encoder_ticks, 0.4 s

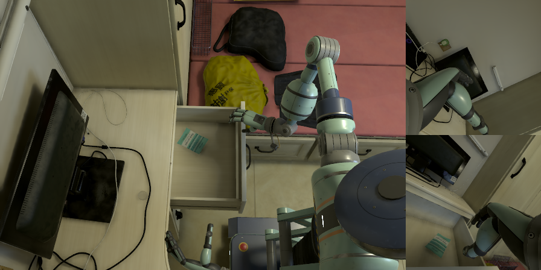R joints -8 97 -63 133 -45 -77 141, 328 -474 796, 50 -20 -84, 77 -35 54, 57, tips 15 11 124, 21 82 125, 4 82 125, -13 82 121. L joints 18 13 -12 137 38 -52 94, 492 39 1136, 21 -96 17, -98 -20 5, 96, tips 15 12 123, 21 -106 124, 4 -106 125, -13 -107 122. Torso joints 364. Camera 444 273 2237, 2 -44 -90, -100 -3 0
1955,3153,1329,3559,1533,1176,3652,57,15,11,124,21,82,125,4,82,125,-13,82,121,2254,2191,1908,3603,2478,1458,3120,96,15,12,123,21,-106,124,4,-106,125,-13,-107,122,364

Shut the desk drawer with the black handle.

1843,3107,1192,3468,1172,1014,3763,24,15,27,124,21,64,125,4,64,125,-13,65,121,2255,2190,1908,3603,2477,1457,3120,96,15,12,123,21,-106,124,4,-106,125,-13,-107,122,364
